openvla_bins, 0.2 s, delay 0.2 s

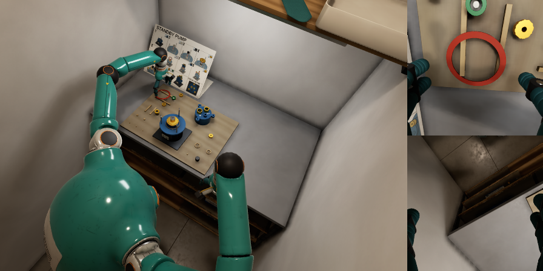R 39 210 822, -11 57 82, -49 -74 45, 126, tips 0 -75 146, 12 74 147, -12 74 147. L -242 -280 1470, -9 56 82, -49 69 -53, 103, tips 0 60 146, 12 -60 147, -12 -60 147. Base. Camera 1145, 11 -57 -82

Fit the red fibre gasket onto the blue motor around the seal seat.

128 128 128 128 128 128 255 128 128 128 128 128 128 128 128 128 128 128 128 128 128 128 236 128 134 128 128 123 129 128 122 128 128 128 128
